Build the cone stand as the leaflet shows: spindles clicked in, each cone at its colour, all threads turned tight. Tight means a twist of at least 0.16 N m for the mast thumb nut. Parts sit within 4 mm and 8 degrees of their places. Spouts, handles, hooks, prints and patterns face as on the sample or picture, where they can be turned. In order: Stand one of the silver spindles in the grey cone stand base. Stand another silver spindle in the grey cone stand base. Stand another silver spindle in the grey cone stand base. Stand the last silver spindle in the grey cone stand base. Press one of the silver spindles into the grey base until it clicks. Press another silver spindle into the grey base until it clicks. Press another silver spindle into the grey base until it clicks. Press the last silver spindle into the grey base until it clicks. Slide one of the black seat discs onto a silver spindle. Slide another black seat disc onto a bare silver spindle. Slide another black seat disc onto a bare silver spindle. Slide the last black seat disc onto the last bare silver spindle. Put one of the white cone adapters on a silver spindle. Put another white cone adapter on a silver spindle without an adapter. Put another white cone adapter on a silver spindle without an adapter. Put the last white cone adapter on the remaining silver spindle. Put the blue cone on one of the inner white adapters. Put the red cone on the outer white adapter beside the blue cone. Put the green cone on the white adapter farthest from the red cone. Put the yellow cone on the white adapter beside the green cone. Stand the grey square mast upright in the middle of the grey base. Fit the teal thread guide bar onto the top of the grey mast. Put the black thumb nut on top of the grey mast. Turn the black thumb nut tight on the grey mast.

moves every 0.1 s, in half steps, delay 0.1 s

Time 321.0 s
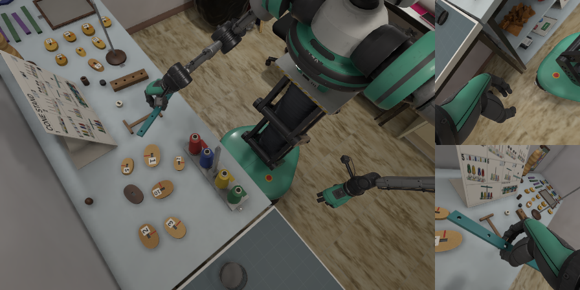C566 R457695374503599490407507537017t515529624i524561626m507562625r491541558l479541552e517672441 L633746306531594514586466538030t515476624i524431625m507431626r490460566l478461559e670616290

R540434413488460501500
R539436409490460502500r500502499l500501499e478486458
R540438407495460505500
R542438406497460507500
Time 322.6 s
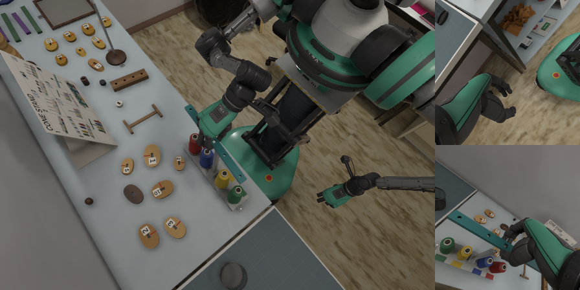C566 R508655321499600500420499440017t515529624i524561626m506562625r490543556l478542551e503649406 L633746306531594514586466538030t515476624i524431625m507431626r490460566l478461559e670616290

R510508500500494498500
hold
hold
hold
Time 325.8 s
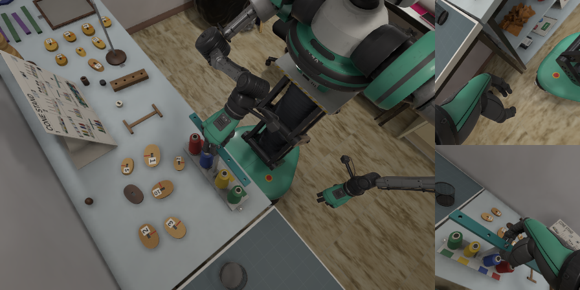C566 R509665321501600498421500438018t515528624i523561626m507561625r490543556l478542551e504654411 L633746306531594514586466538030t515476624i524431625m507431626r490460566l478461559e670616290

R500496500t500499500i500501500m500501500
R500492500t500498500i500502500m500502500
R500478502t500498500i500503500m500502500
R497464503502498500500t500495500i500507500m500507500r500499501l500499501
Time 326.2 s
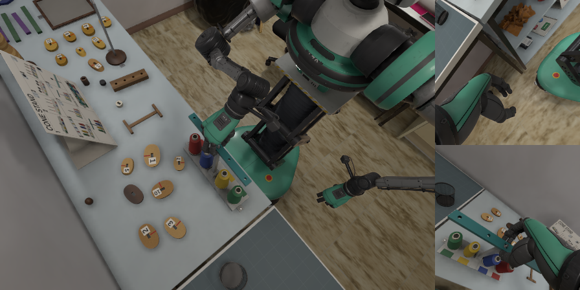C566 R509663321501600498421500438023t515526624i524564626m507564625r490543556l478542551e504653410 L633746306531594514586466538030t515476624i524431625m507431626r490460566l478461559e670616290

R482462510503496497500t500491500i500512500m500511500r500499502l500500503
R465470516507494494500t500494500i500509500r500498506l500499504
R459480520507496494500r500499504l501498506
R467486516505496497500r500499507
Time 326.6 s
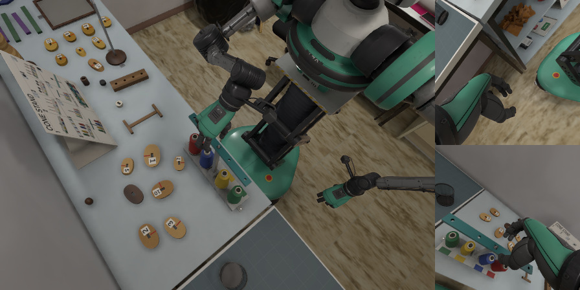C566 R504657324504600502423505436040t515519624i524574626m507574625r490541561l478541555e501650410 L633746306531594514586466538030t515476624i524431625m507431626r490460566l478461559e670616290

R482494510r500499505l500499502
Rr500499503l500500502
Rr500500502
R500498500r500500501
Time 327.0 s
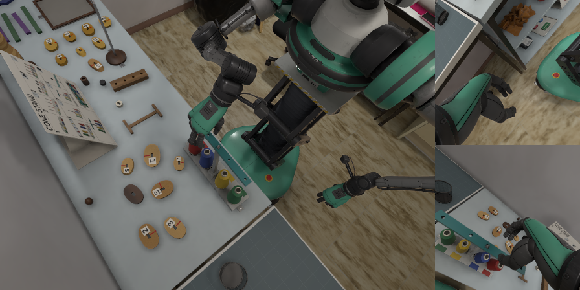C566 R501656326505600503424506435041t515519624i524575626m507575625r490540565l478540558e500650411 L633746306531594514586466538030t515476624i524431625m507431626r490460566l478461559e670616290

hold
Rl501499501
hold
hold
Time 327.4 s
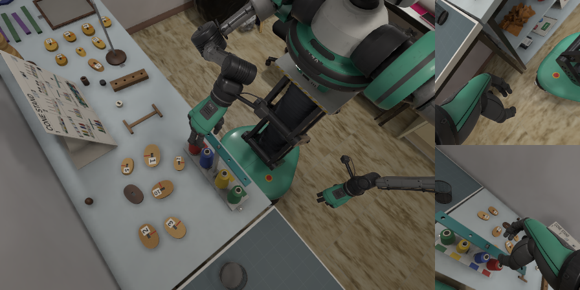C566 R501656326505600503424506435041t515519624i524575626m507575625r490540566l479539560e500650411 L633746306531594514586466538030t515476624i524431625m507431626r490460566l478461559e670616290

hold
B500497500
B500489500
B500479500
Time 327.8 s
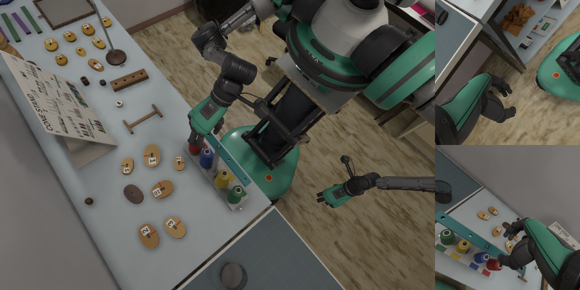C566 R501656326504600504424506435041t515519624i524575626m507575625r490540566l479539560e499650412 L632746307531594514586466538030t515476624i524431625m507431626r490460566l478461559e669616292

B500470500
B500462500
B500454500
R498500502 B500447501
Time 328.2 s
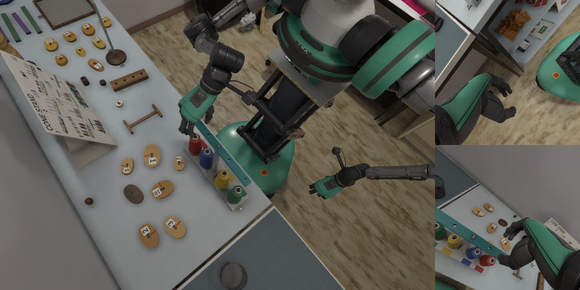C566 R491656338504600503424506435041t515519624i524575626m507575625r490540566l479539560e490650424 L623746319531594514586466538030t515476624i524431625m507431626r490460566l478461559e660616303

B500442501
B499438500
B499435500
B500434500
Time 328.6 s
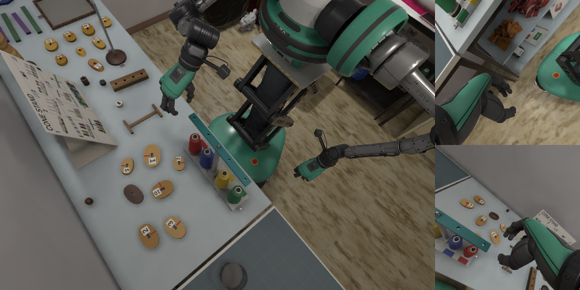C566 R476656357504600503424506435041t515519624i524575626m507575625r490540566l479539560e475650443 L608746338531594514586466538030t515476624i524431625m507431626r490460566l478461559e645616322

B500435501
B500437500
B500440500
B500444500
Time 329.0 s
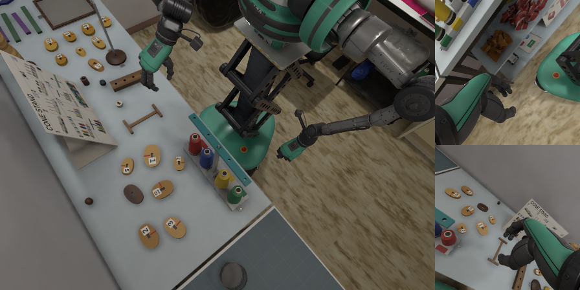C566 R460656377505600503424506435041t515519624i524575626m507575625r490540566l479539560e459650463 L591746358531594514586466539030t515476624i524431625m507431626r490460566l478461559e629616342

B500450501
B500457501
B500465500
R503500495500500500500 B499474500
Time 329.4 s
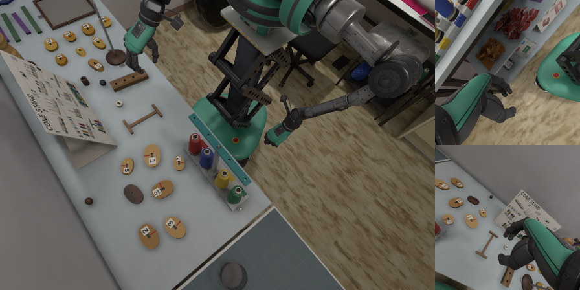C566 R448656392505600503424506435041t515519624i524575626m507575625r490540566l479539560e447650477 L580746373531594514586466539030t515476624i524431625m507431626r490460566l478461559e618616357

B500483500
hold
hold
hold
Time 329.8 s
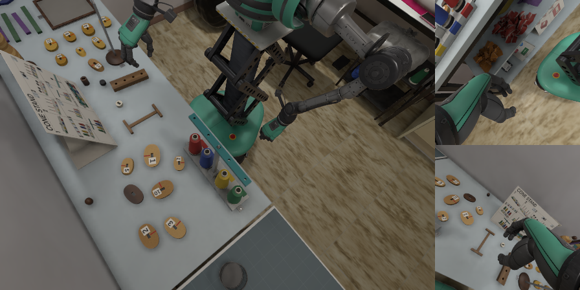C566 R446656395505600503424505435041t515519624i524575626m507575625r490540566l479539560e445650480 L577746376531594514586466539030t515476624i524431625m507431626r490460566l478461559e615616360

hold
hold
hold
hold
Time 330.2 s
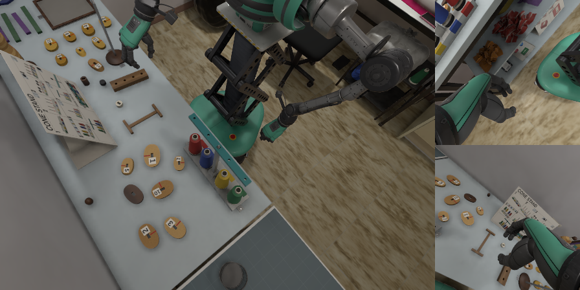C566 R446656394505600503424506435041t515519624i524575626m507575625r490540566l479539560e445650480 L578746376531594514586466539030t515476624i524431625m507431626r490460566l478461559e615616360

hold
hold
R481516508
R462534521500502500500
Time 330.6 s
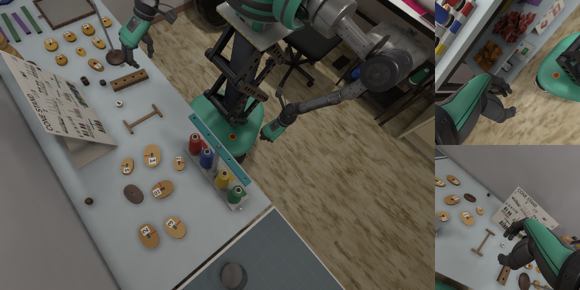C566 R445657395505600503424505435041t515519624i524575626m507575625r490540566l479539560e445650481 L578746375531594514586466539030t515476624i524431625m507431626r490460566l478461559e615616360

R442552532498504500500
R430560536498504502500
R423568540498506502500
R421570541
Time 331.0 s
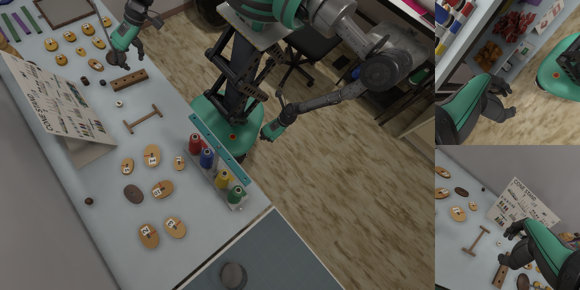C566 R432669401504600502422504437041t515519624i524575626m507575625r490540566l479539560e444654494 L577746376531594514586466539030t515476624i524431625m507431626r490460566l478461559e615616360

R419572541498506502500
R419572541
R419572541498506502500
R419572541498506502500
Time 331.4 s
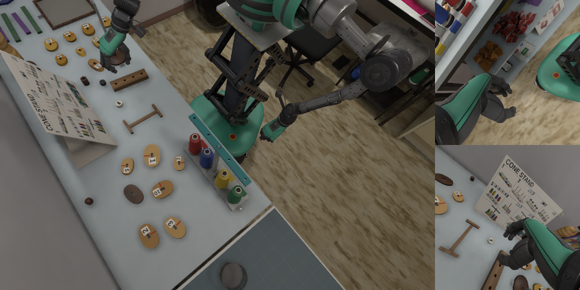C566 R415683409503600502420503440041t515519624i524575626m507575625r490540566l479539560e444656505 L577746376531594514586466539030t515476624i524431625m507431626r490460566l478461559e615616360

R422572543498506502500e501500541
R422570543498504502500
R421570541498504502500
R421572541498506502500
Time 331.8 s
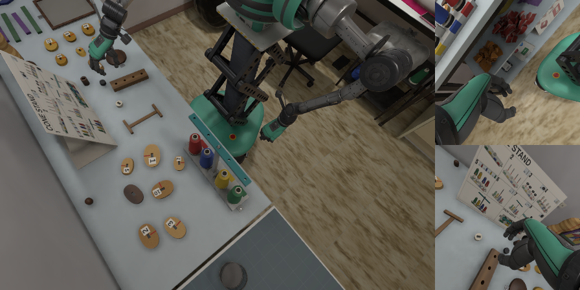C566 R399698418502600501418502442041t515519624i524575626m507575625r490540566l479539560e445657512 L577746376531594514586466539030t515476624i524431625m507431626r490460566l478461559e615616360

R423572540498506502500
R428570537498504502500
R441564530498504502500
R456558522
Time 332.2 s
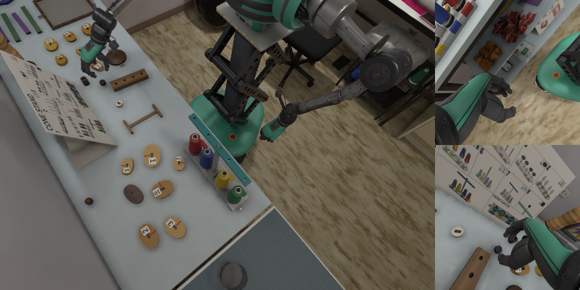C566 R384712425501600500416501445041t515519624i524575626m507575625r490540566l479539560e446658513 L577746376531594514586466539030t515476624i524431625m507431626r490460566l478461559e615616360

R474544512
R487530507500502502500
R496516501
R498508500
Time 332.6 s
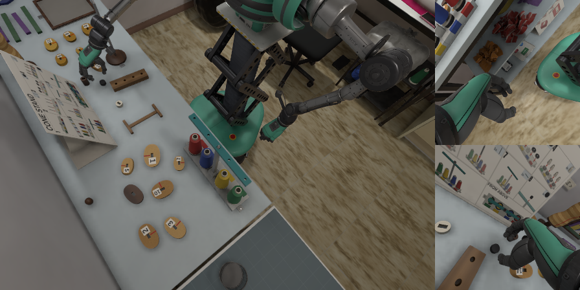C566 R380719427500600500416500446041t515519624i524575626m507575625r490540566l479539560e446659511 L577746376531594514586466539030t515476624i524431625m507431626r490460566l478461559e615616360

hold
R500500500
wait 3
R507520496
R511538493
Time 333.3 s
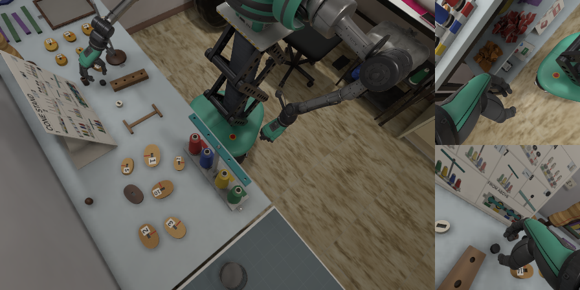C566 R380719427500600500416500446041t515519624i524575626m507575625r490540566l479539560e447659511 L577746376531594514586466539030t515476624i524431625m507431626r490460566l478461559e615616360

R511544495
R503534497
R502528500
R502522500
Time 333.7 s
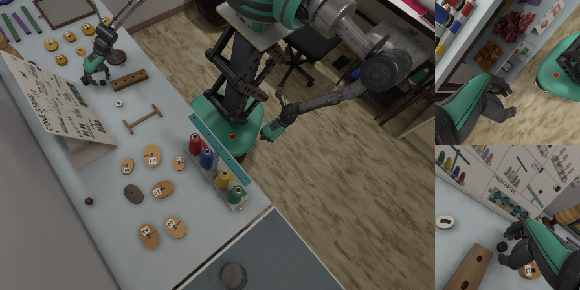C566 R382727426500600500416500446041t515519624i524575626m507575625r490540566l479539560e449662508 L577746376531594514586466539030t515476624i524431625m507431626r490460566l478461559e615616360

R500514500
hold
hold
hold
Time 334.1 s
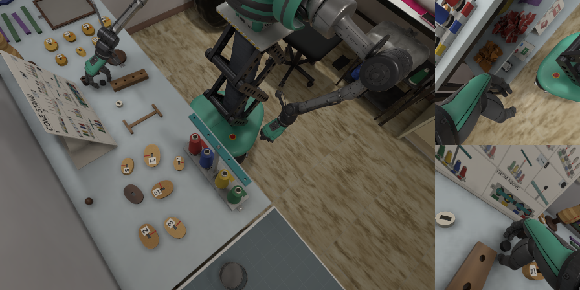C566 R382730426500600500416500446041t515519624i524575626m507575625r490540566l479539560e449662508 L577746376531594514586466539030t515476624i524431625m507431626r490460566l478461559e615616360

R500498502
Rt500503500i500496500m500497500
Rt500505500i500494500m500495500
Ri500494500m500495500
Rt500504500i500493500m500494500
Rt500504500i500493500m500494500
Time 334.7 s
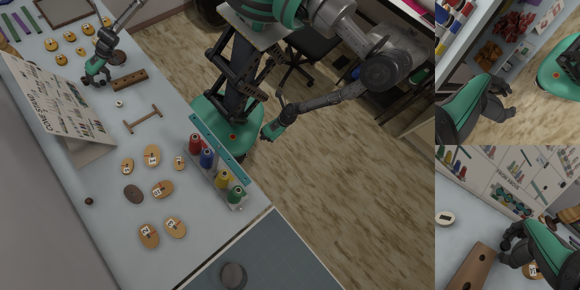C566 R382730426500600500416500446031t515523624i524569626m507570625r490540566l479539560e449662508 L577746376531594514586466539030t515476624i524431625m507431626r490460566l478461559e615616360

Rt500504500i500493500m500494500
Rt500504500i500493500m500494500
Rt500504500i500493500m500494500
Rt500499500i500499499m500494500
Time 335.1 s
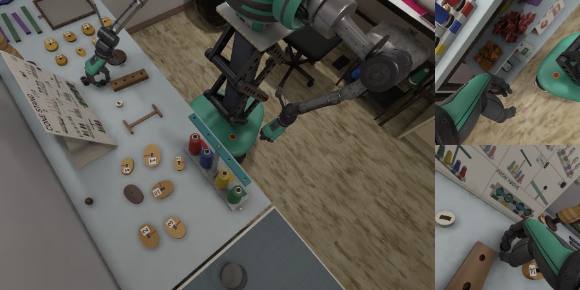C566 R382730426500600500416500446021t515526625i524561626m507563626r490540566l479539560e449662508 L577746376531594514586466539030t515476624i524431625m507431626r490460566l478461559e615616360

Rt500506499i499496499m499498499l500500499
Rt501513497i499495498m499497498r500500497l500500498
Rt501516496i499494498m499497497l501500497
R500496500t501512497r500500497
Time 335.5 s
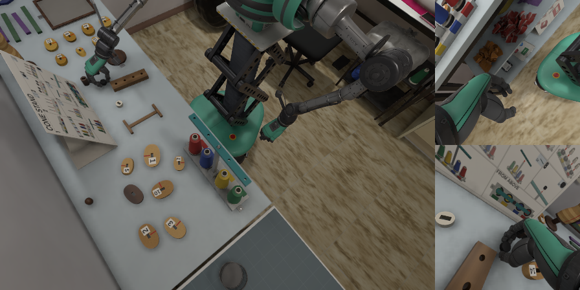C566 R382730426500600500416500446019t515527625i524560626m506562626r490540565l479539558e449662508 L577746376531594514586466539030t515476624i524431625m507431626r490460566l478461559e615616360

R502470498498498500500t501512497i499493498m500494498r500500497l501501497
R503440493498496500500i499492498r500500497e486480520
R507410484498492498500t501512497m500493498r500500497l500500498
R511394477498490498500r500500497l500500498
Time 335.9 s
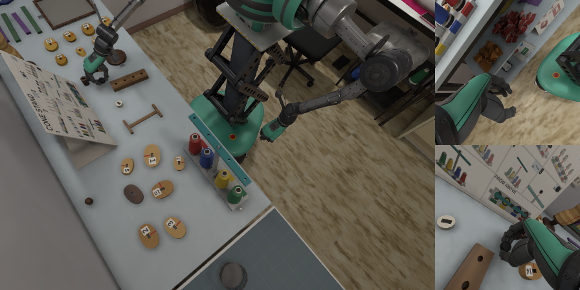C566 R382722425500600499417499445018t515527624i524560626m506562626r490540561l479540555e447659511 L577746376531594514586466539030t515476624i524431625m507431626r490460566l478461559e615616360

R517386467497488497500t501514496i498492497m500493497l500500498
R521386465497488497500t502516496i498491497m500492497r500501497l500501498
R520386463498486498500l500501498
R521388465498486498500
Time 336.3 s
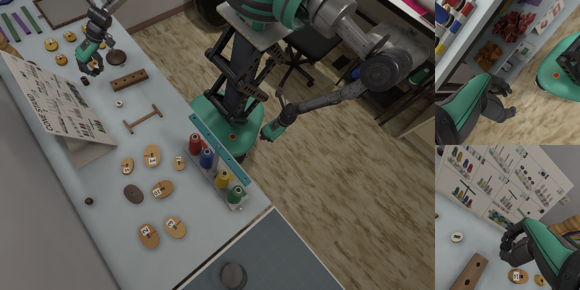C566 R386700419501600497421499438018t515527624i524559626m506562626r491540558l479540553e443654511 L577746376531594514586466539030t515476624i524431625m507431626r490460566l478461559e615616360

R523386464500488500500r499501499l500501499
R523386466500488500500
R523386466502486502500e475460471
R521386466502486502500r500502499
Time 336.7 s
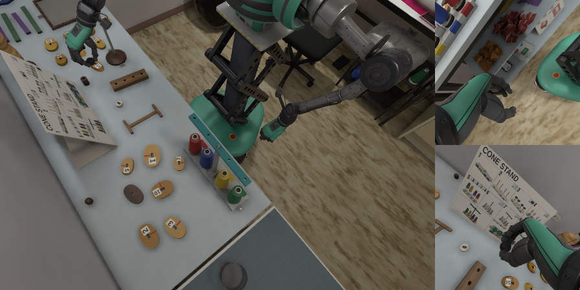C566 R390677412501600497427499431018t515527624i524559626m506561626r490541557l478541551e438647506 L577746376531594514586466539030t515476624i524431625m507431626r490460566l478461559e615616360

R520392469502488502500
R518402471500488500500
R515424478502490500500
R511446483500494500500
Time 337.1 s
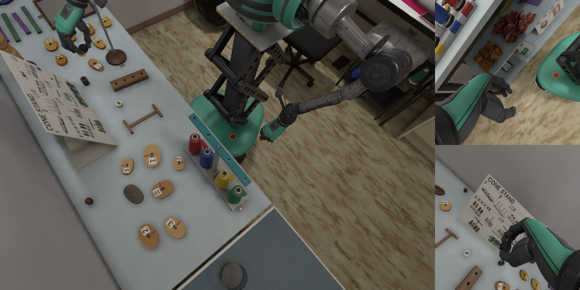C566 R394656406500600498434499425018t515527624i524559626m506561626r490543556l478541551e435640498 L577746376531594514586466539030t515476624i524431625m507431626r490460566l478461559e615616360

R505472493
R502490498
hold
hold
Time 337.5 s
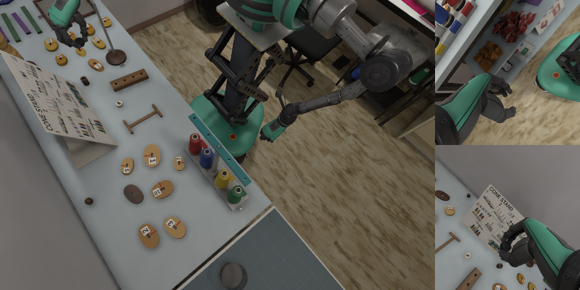C566 R395651404500600498435499424018t515527624i524559626m506561626r490543556l478541551e435639497 L577746376531594514586466539030t515476624i524431625m507431626r490460566l478461559e615616360

B500501500
B499504500
B498508500
R502498500 B496513500
B495517500
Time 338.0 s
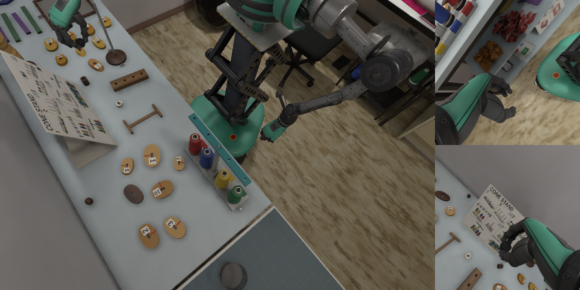C566 R397651403500600498435499424018t515527624i524559626m506561626r490543556l478541551e437639495 L579746375531594514586466539030t515476624i524431625m507431626r490460566l478461559e617616358

B493522500
B492526500
B491530500
B490534500
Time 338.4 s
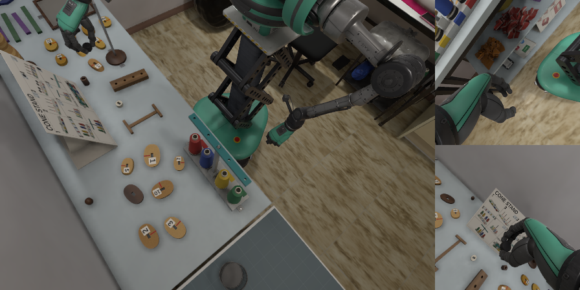C566 R405651398500600498435499424018t515527624i524559626m506561626r490543556l478541551e446639489 L587746369531594514586466539030t515476624i524431625m507431626r490460566l478461559e626616352

B489538500
B488541500
B488543500
B487546499
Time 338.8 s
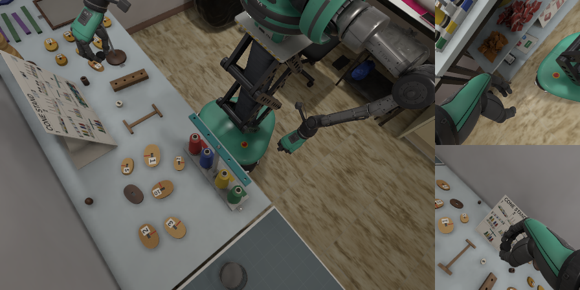C566 R418651388500600498435499424018t515527624i524559626m506561626r490543556l478541551e459639480 L600746360531594514586466539030t515476624i524431625m507431626r490460566l478461559e640616343

B486549499
B485551500
B485552500
B484553500
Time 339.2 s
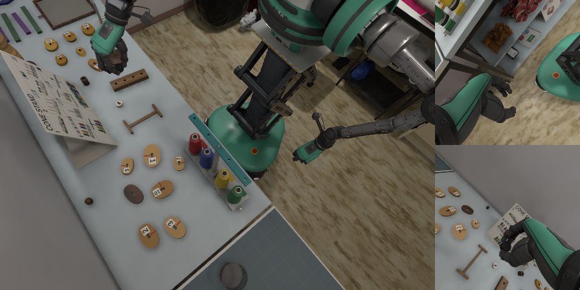C566 R435651377500600498435499424018t515527624i524559626m506561626r490543556l478541551e477639468 L617746348531594514586466539030t515476624i524431625m507431626r490460566l478461559e657616330

B484554500
B484555500
B484555500
B484554500
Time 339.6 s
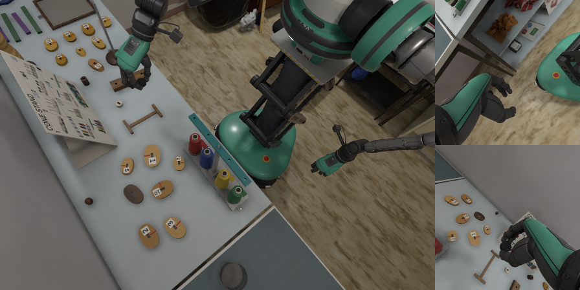C566 R454651364500600498435499424018t515527624i524559626m506561626r490543556l478541551e496639455 L636746335531594514586466539030t515476624i524431625m507431626r490460566l478461559e676616317

B485553500
B485553499
B485551500
B485549500
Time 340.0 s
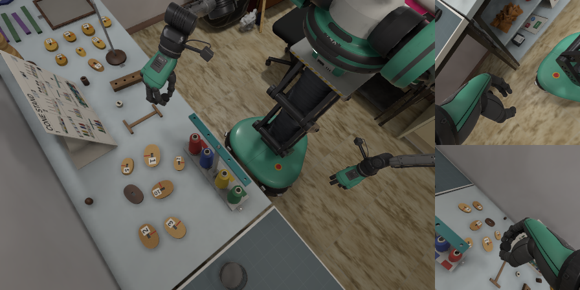C566 R472651351500600498435499424018t515527624i524559626m506561626r490543556l478541551e514639442 L654746322531594514586466538030t515476624i524431625m507431626r490460566l478461559e694616305

B486547500
B487545499
B488541500
B489538500
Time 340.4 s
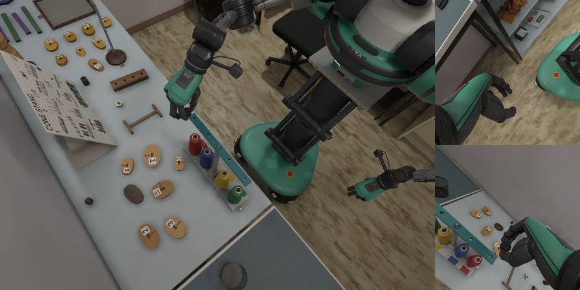C566 R489651340500600498435499424018t515527624i524559626m506561626r490543556l478541551e530639431 L671746311531594514586466538030t515476624i524431625m507431626r490460566l478461559e710616294

B490535500
B491531500
B492527500
B493523500
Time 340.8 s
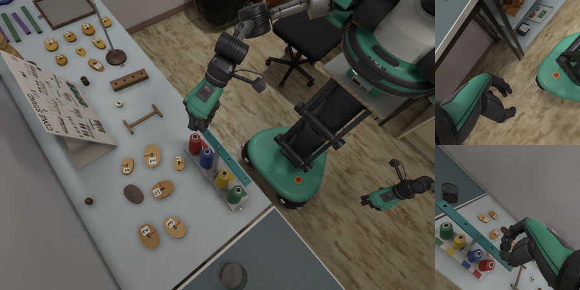C566 R500651332500600498435499424018t515527624i524559626m506561626r490543556l478541551e541639423 L682746303531594514586466538030t515476624i524431625m507431626r490460566l478461559e721616286

B495519500
B496514500
B497510500
hold
